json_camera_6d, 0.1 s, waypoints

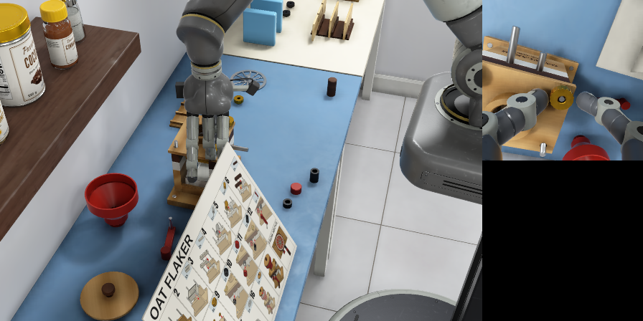R -61 -35 1416, 4 79 62, -4 62 -78, 30, tips 0 -28 176, 30 125 157, 0 26 178, -30 124 157. Base. Camera 1098, -1 -74 -67
{"arm": {"position": [-0.061, -0.035, 1.416], "rotation": [0.998, -0.001, -0.058, -0.045, 0.618, -0.785], "gripper": 0.030, "thumb": [0.000, -0.028, 0.176], "index": [0.030, 0.125, 0.157], "middle": [0.000, 0.026, 0.178], "ring": [-0.030, 0.124, 0.157]}, "base": [0.000, 0.000, 0.000]}

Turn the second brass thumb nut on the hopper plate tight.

{"arm": {"position": [-0.061, -0.034, 1.416], "rotation": [0.998, 0.010, -0.068, -0.060, 0.622, -0.780], "gripper": 0.021, "thumb": [0.000, -0.024, 0.176], "index": [0.030, 0.125, 0.156], "middle": [0.000, 0.020, 0.178], "ring": [-0.030, 0.125, 0.157]}, "base": [0.000, 0.000, 0.000]}
